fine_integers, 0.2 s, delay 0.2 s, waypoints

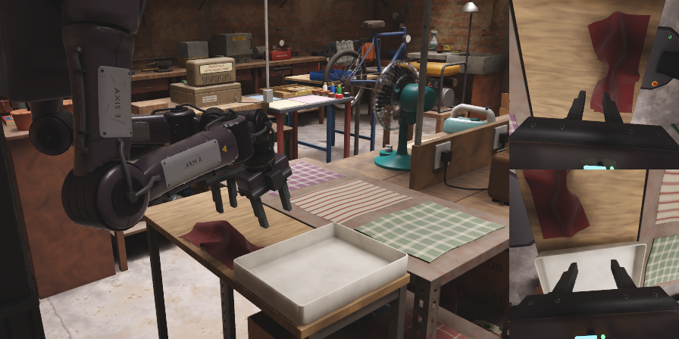R 416 -154 121, 29 0 -96, 96 4 29, 59. L 413 35 84, 10 -1 -100, -100 1 -10, 30. Base. Camera -176 -902 526, 56 77 -30, 80 -59 -3
41630,-15402,12085,20183,21030,2905,5893,41260,3463,8413,-21607,21870,-1159,2985,0,0,0

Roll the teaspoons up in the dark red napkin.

41166,-14512,11428,19967,21495,2632,6392,40813,5007,8248,-21799,22050,-727,3994,-25,-13,-4
